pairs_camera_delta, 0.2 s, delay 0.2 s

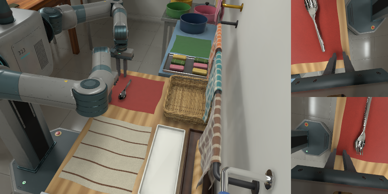R -200 10 1152, -3 75 66, 97 19 -16, 26. L -136 -134 1315, -4 75 66, -97 -19 16, 25. Base. Camera 1616, 3 -74 -67

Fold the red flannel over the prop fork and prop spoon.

R: position x=+0 y=+4 z=+4 rotation rx=+0.1 ry=+0.1 rz=-0.1 | L: position x=+0 y=+4 z=+3 rotation rx=+0.0 ry=+0.0 rz=+0.0 | base forward=+0 left=+0 turn_left=+0.0
